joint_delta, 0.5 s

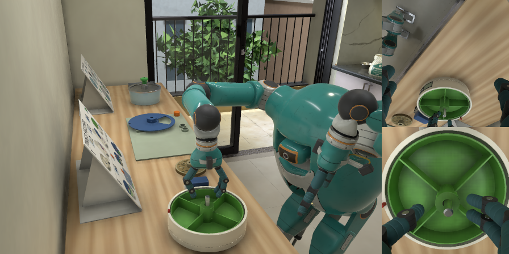R joints 123 31 -74 75 98 -95 -91, 524 49 115, -1 0 -100, -96 29 1, 55, tips 0 -37 145, 12 36 147, -12 36 147. L joints 148 110 -94 123 -59 91 73, 383 308 223, 11 -20 -97, 89 46 1, 126, tips 0 75 145, 12 -74 147, -12 -74 147. Torso joints 384. Base. Camera 948 767 675, -43 -82 -39, -89 46 1

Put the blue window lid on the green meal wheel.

R482721522692545473530507t500497500i500504500m500504500 L500500500500500500500500 B500500500
